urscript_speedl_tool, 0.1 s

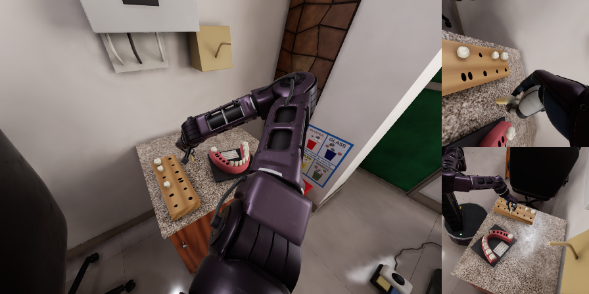R -124 396 449, 22 92 33, -86 2 51, 7, tips 13 25 104, 13 52 106, 5 38 53, -8 35 47, -18 35 43. Base. Head -69 39. Camera 542, 0 63 78, 100 0 0

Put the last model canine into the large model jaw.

speedl(in_tool([-0.152, -0.043, 0.068, 0.71, 0.03, 1.57]), a=5)
rq_move(255)
set_thumb([0.000, 0.000, 0.000])
set_index([0.000, 0.000, 0.000])
set_middle([0.000, 0.000, 0.000])
set_ring([0.000, 0.000, 0.000])
set_little([0.000, 0.000, 0.000])
set_base([0.000, 0.000, 0.00])
set_head([0.00, 0.00])
